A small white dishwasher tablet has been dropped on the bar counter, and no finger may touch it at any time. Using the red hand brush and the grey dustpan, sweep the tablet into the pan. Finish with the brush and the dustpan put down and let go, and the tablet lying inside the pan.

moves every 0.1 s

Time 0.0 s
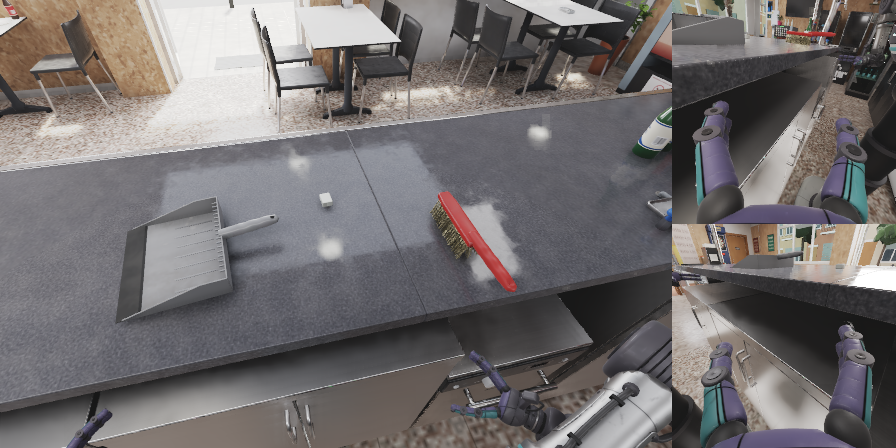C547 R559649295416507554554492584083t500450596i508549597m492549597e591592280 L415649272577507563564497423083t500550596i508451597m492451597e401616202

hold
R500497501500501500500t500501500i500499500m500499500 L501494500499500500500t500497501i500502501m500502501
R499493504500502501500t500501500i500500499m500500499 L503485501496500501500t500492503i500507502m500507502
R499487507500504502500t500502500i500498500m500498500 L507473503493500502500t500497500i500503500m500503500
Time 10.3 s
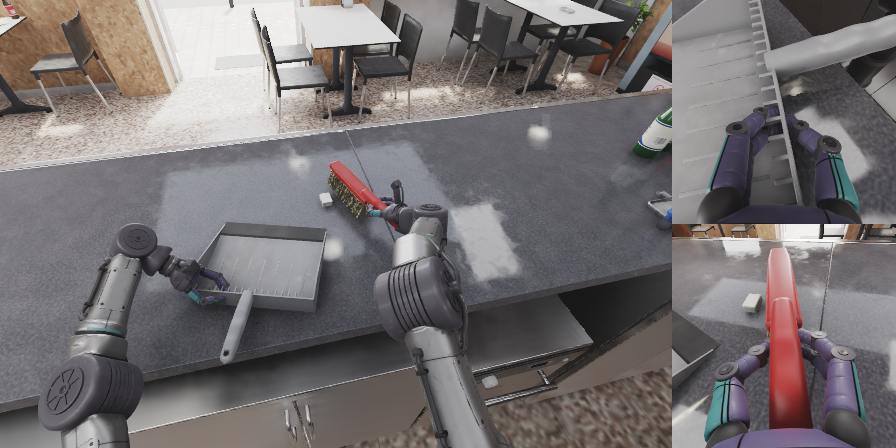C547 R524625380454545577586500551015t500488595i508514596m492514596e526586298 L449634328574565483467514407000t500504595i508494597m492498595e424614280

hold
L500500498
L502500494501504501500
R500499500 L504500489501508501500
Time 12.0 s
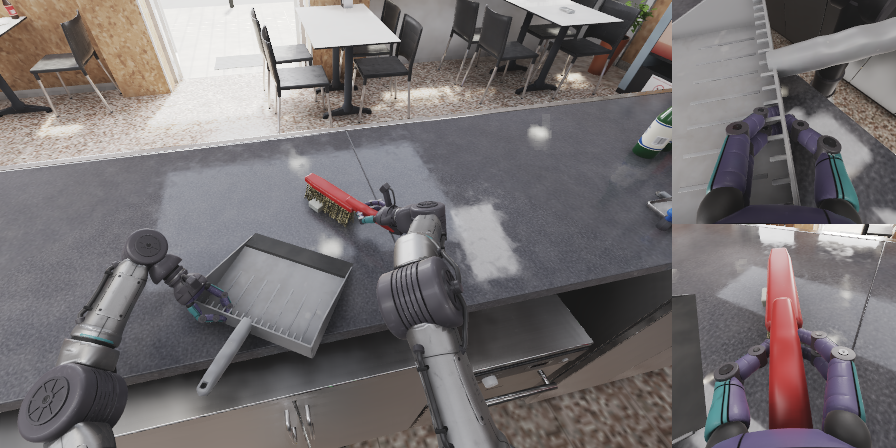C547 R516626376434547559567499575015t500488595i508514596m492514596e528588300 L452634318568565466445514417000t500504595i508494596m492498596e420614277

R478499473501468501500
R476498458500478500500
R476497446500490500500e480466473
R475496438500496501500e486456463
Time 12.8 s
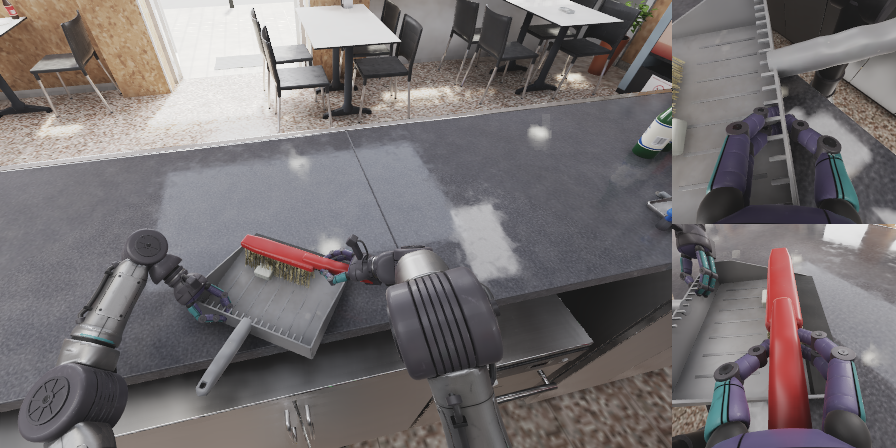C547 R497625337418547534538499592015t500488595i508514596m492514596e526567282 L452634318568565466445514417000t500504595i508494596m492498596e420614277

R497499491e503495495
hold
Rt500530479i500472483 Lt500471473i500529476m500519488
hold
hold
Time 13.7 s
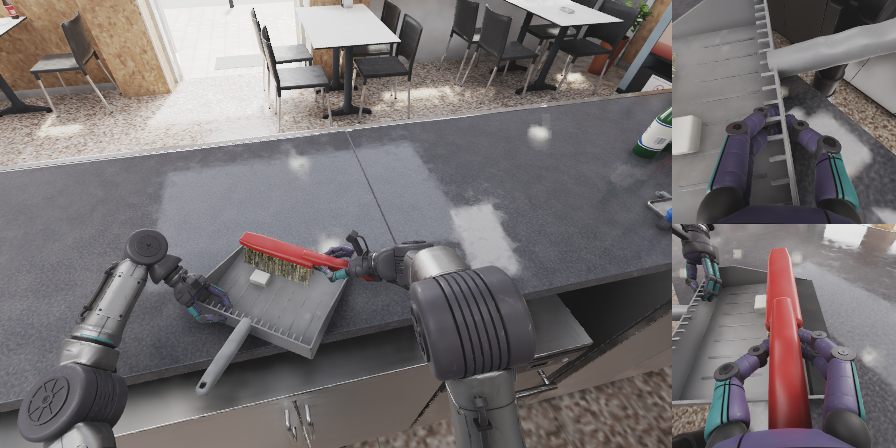C547 R498621340418547533537499593015t500487595i508514596m492514596e531566282 L452634318568565466445514417000t500504595i508494596m492498596e419614277

R516495538
R517500542
R517502543
R517503541
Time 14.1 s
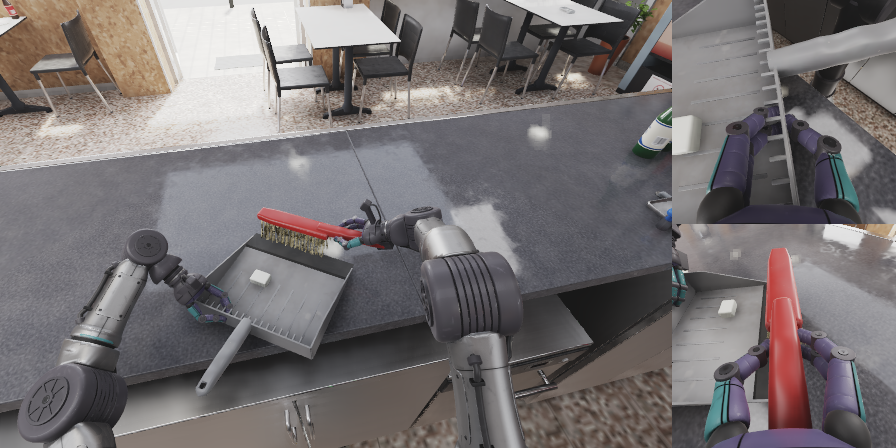C547 R505621357418547533537500593015t500487595i508514596m492514596e536575294 L452634318568565466445514417000t500504595i508494596m492498596e419614277

R513507532
R509512522
R504512511
R501510503
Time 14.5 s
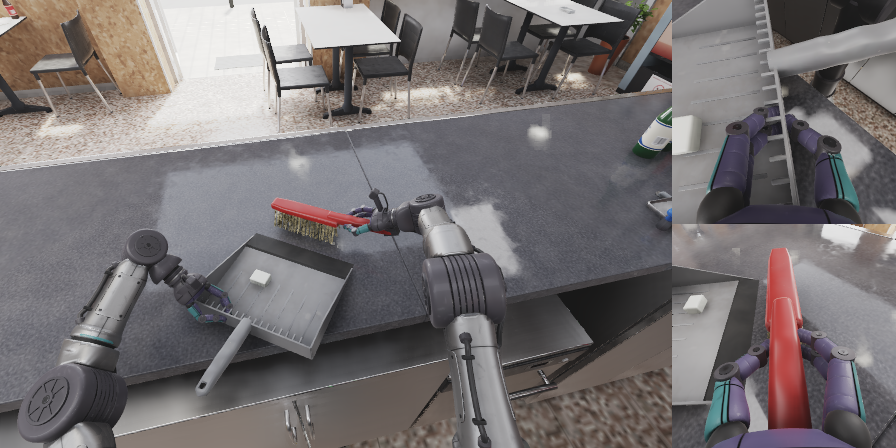C547 R509626367418547533537500593015t500487595i508514596m492514596e540586301 L452634318568565466445514417000t500504595i508494596m492498596e419614277

R500506500
hold
hold
R500499499500500500500t500524486i500477488m500479491 Lt500476481i500524483m500514492
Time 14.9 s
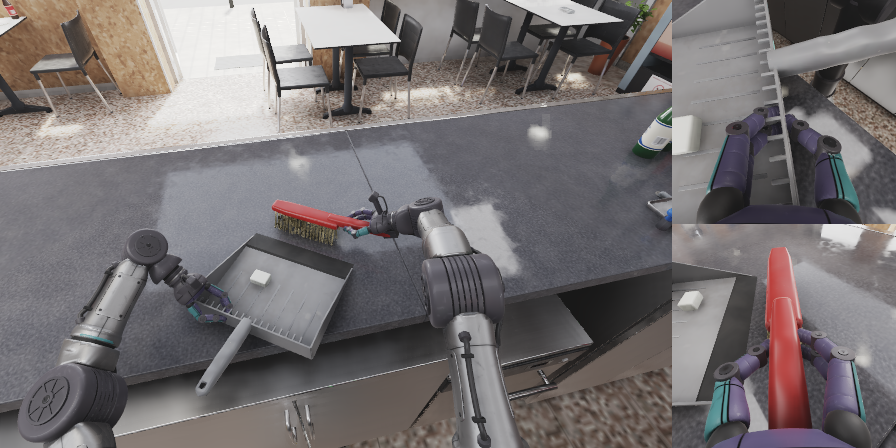C547 R509627367418547533537500593015t500487595i508514596m492514596e540587302 L452634318568565466445514417000t500504595i508494596m492498596e419614277

Rt500509497i500492497m500492498 Lt500491495i500509496m500505498
Rt500499500i500501500m500500501 Lt500501500i500500501m500499500
Rm500501500 Li500499500
Ri500501500
Rt500500499m500501500 Lt500500499i500500499m500499499
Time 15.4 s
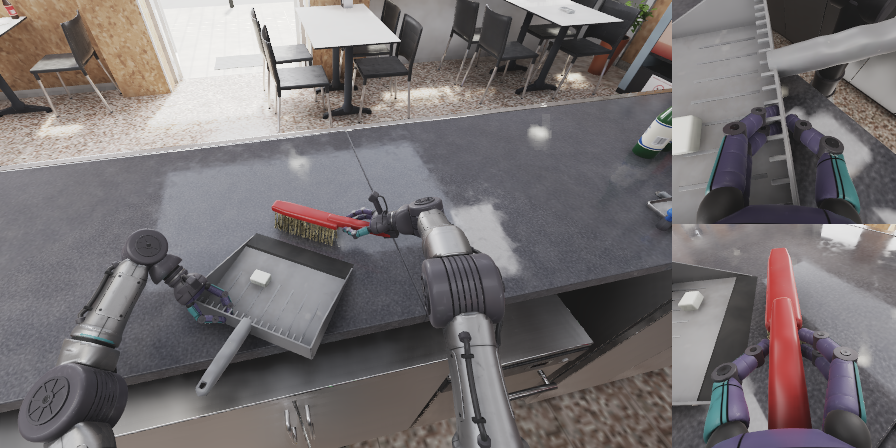C547 R509627367418547533537500593020t500485596i508517597m492516596e540586302 L452634318568565466445514418002t500507596i508492597m492496596e420614277

Rt500498500i500502500m500502500 Lt500502500i500498500m500497500
Rt500492500i500506500m500507500 Lt500507499i500494499m500492500
Rt500488500i500509500m500510500 Lt500512500i500489500m500488501
Rt500489500i500509500m500509500 L500500500t500513500i500488500m500487501
Lt500512501i500488501m500487501
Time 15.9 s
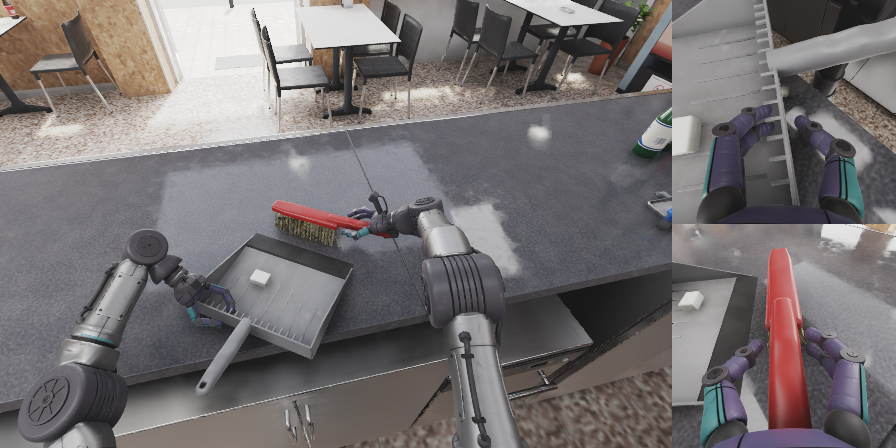C547 R509627367418547533537500593038t500475596i508524597m492525597e540586302 L452634318568565466445514418021t500517596i508483597m492486596e420615277

Li500493500
Lt500504500
hold
R501499500 L500498500
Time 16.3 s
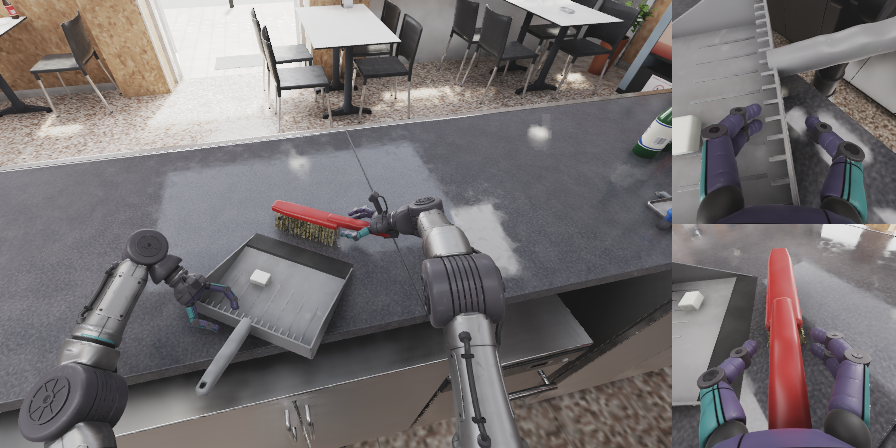C547 R509627367418547533537500593044t500472595i508527597m492527597e540586302 L452634318568565466445514418035t500524596i508477597m492477597e420615277

R503492499 L498491501
R506484497 L496483502e504486501
R509477496 L494476503e507480502
R512471494t500498500i500502500m500502500 L492470502t500502500i500499500m500498500e509475502
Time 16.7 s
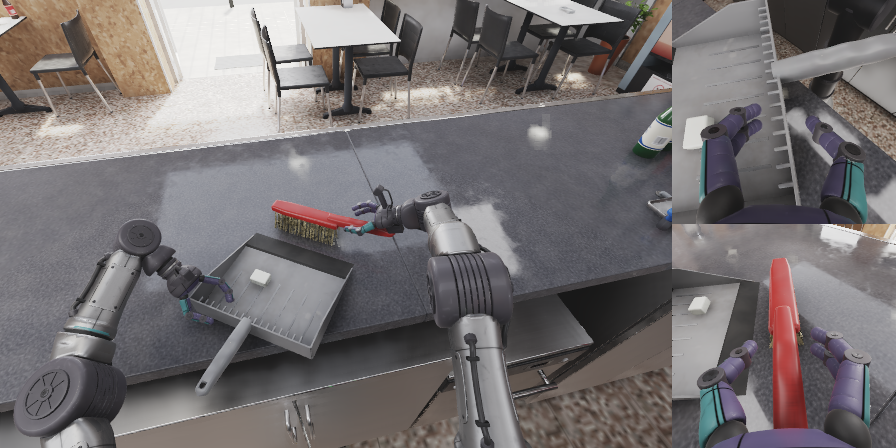C547 R511621366418547533537500593044t500472595i508527597m492527597e541583300 L450628319568566466445514418036t500524596i508477597m492477597e421609278

R515467490499497497500t500497500i500503500m500503500 L495467493t500505500i500496500m500495500e498476494
R518466486498494494500t500499500i500502500m500502500 L500467480t500502500i500499500m500498500e483480484
R519466483497491493500t500496500i500504500m500504500 L504470470t500504500i500496500m500496500e474488475
R519468482497490492500t500499500i500502500m500501500 L506473467t500501500i500498500m500499500
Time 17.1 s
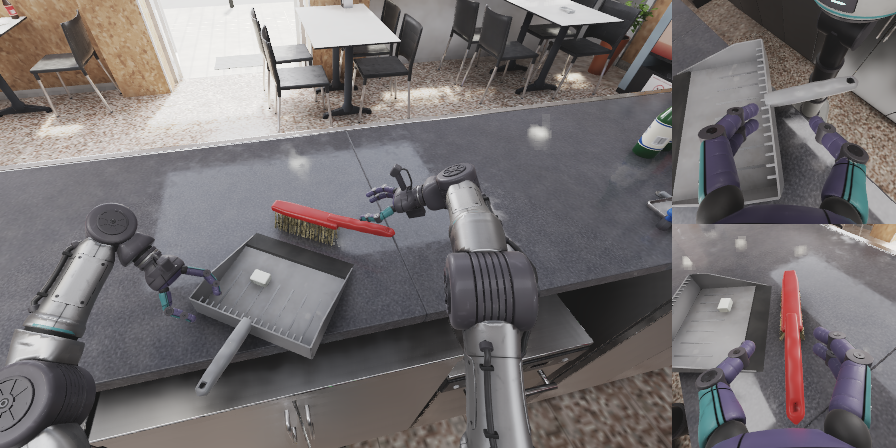C547 R519607361419553525530500595048t500470596i508529597m492529597e544577296 L450614312568566466445514418042t500527596i508474597m492474597e416601273

R516475485498492493500t500496500i500505500m500504500 L506479472t500505500i500495500m500495500
R512482489498495495500t500494500i500506500m500506500 L505485480t500507500i500492500m500493500
R506490494499497497500i500505500 L502492490t500509500i500491500m500491500
Lt500506500
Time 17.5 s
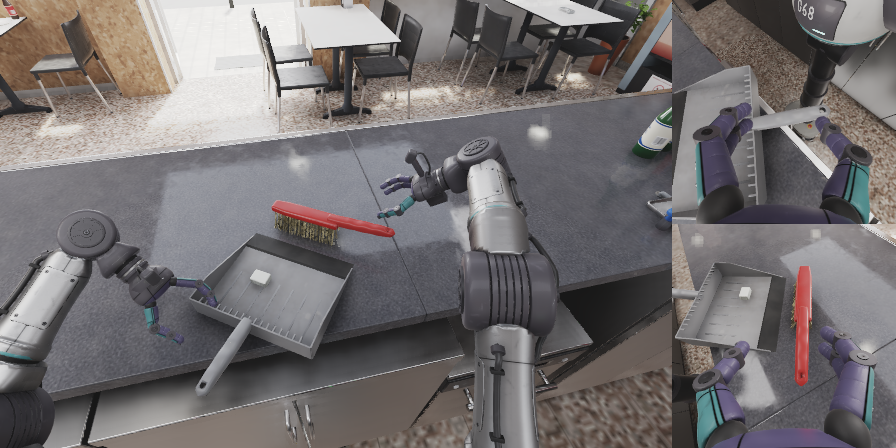C547 R524599356422560517521500598059t500464596i508535597m492535597e546575294 L451608303568566466445514418055t500534596i508467597m492468597e411599267

L500500499
hold
hold
hold
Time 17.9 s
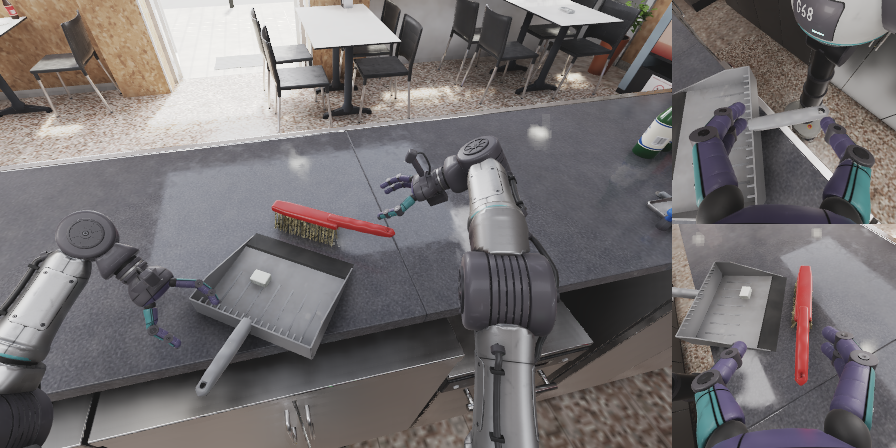C547 R524599356422560517521500598062t500463596i508536597m492536597e546575294 L451608303568566466445514418062t500537596i508464597m492464597e410599266

hold
hold
hold
hold
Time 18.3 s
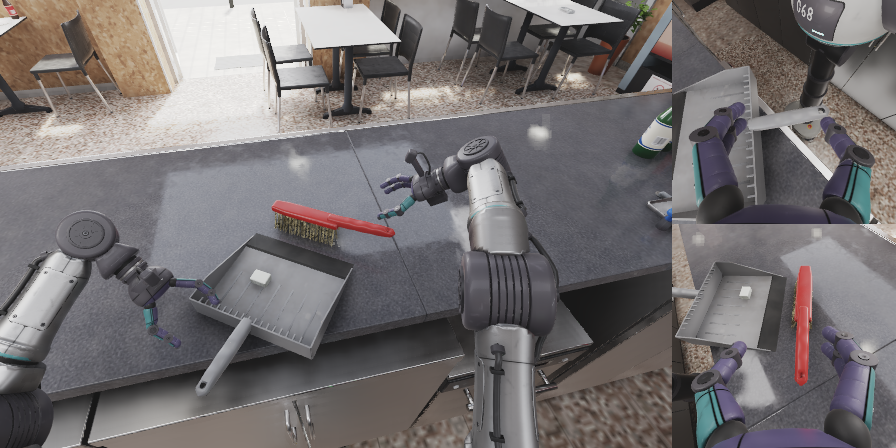C547 R524599356422560517521500598062t500463596i508536597m492536597e546575294 L451608303568565466445514418062t500537596i508464597m492464597e410599266

hold
hold
hold
hold
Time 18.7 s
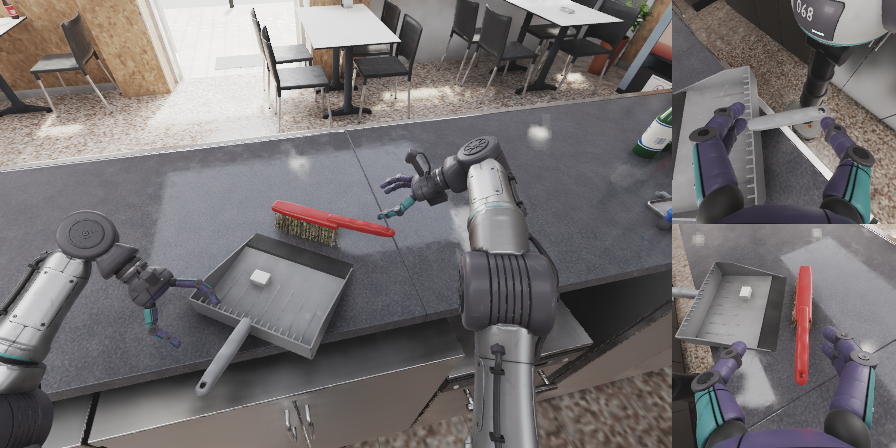C547 R524599356422560517521500598062t500463596i508536597m492536597e546575294 L451608303568565466445514418062t500537596i508464597m492464597e411599266

done
